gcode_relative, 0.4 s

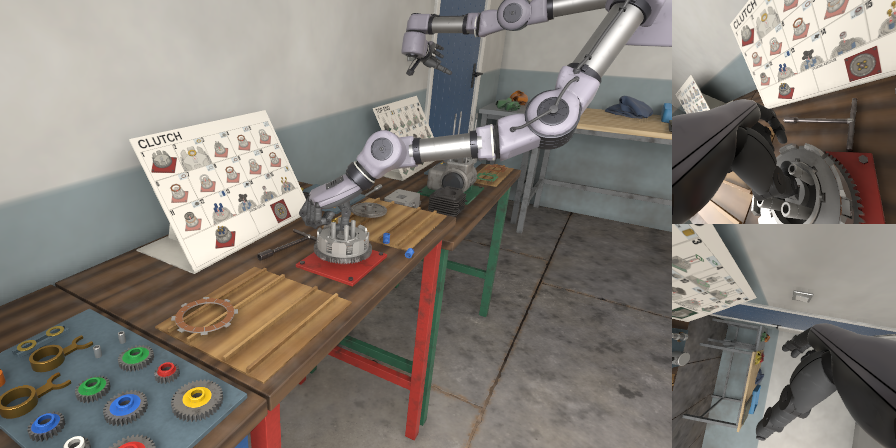R 643 -365 338, -59 -67 -45, 68 -71 16, 96, tips 15 -12 123, 26 105 124, 5 106 125, -16 106 122, -40 102 103. L 521 614 73, 9 5 -100, -82 -57 -10, 14, tips 15 -25 109, 23 -65 109, 5 -43 74, -11 -40 66, -27 -38 59. Base. Camera 16 1377 492, 48 -78 -40, -85 -53 2

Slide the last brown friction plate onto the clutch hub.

T2 G91 G1 X-0.1 Y-0.4 Z25.5 A0.0 B0.0 C0.0 S13.6
T2 M100 (thumb) 0.2 -1.2 0.1
